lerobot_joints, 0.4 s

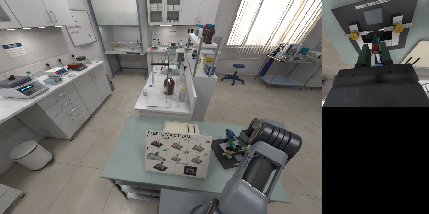R joints 37 52 74 0 53 -55, 511 -337 161, 0 -1 -100, -32 95 -1, 28. Torso joints 592. Base. Camera 25 177 830, 77 10 -63, 13 -99 0
{"j1.pos": 36.7, "j2.pos": 52.1, "j3.pos": 74.3, "j4.pos": -0.3, "j5.pos": 53.1, "j6.pos": -55.1, "grip.pos": 29, "t1.pos": 591.5, "forward.pos": 0.0, "left.pos": 0.0, "turn_left.pos": 0.0}

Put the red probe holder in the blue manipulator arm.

{"j1.pos": 36.7, "j2.pos": 43.4, "j3.pos": 81.6, "j4.pos": -0.5, "j5.pos": 54.7, "j6.pos": -54.9, "grip.pos": 40, "t1.pos": 591.6, "forward.pos": 0.0, "left.pos": 0.0, "turn_left.pos": 0.0}
